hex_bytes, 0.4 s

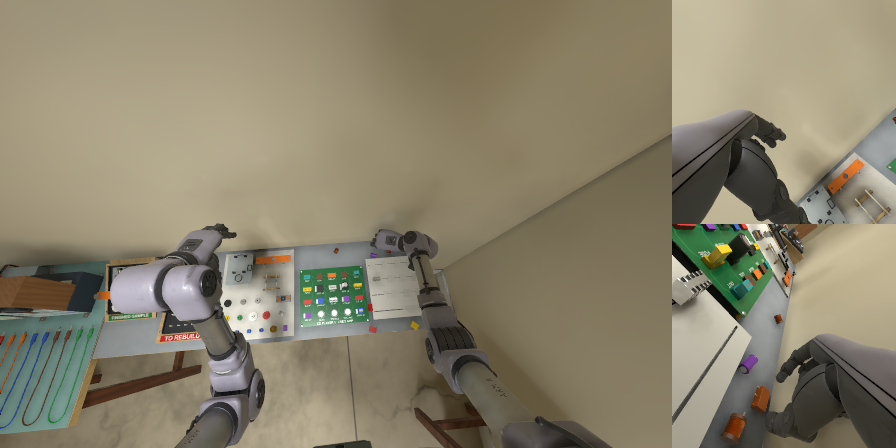R 187 888 339, -3 91 42, -99 -9 12, 23, tips 15 20 125, 23 73 126, 5 43 74, -11 40 66, -27 38 59. L -290 557 178, -7 100 6, -5 6 -100, 96, tips 15 12 123, 26 -105 124, 5 -106 125, -16 -106 122, -40 -102 103. Base. Head -6 64. Camera 930, 0 90 43, 100 0 0

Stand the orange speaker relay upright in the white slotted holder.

8387F287D80D7FF7FAC29800800800800800800800800800800800800800800800800800800800800800000800800800800800800800800800800800800800800800800800800800800
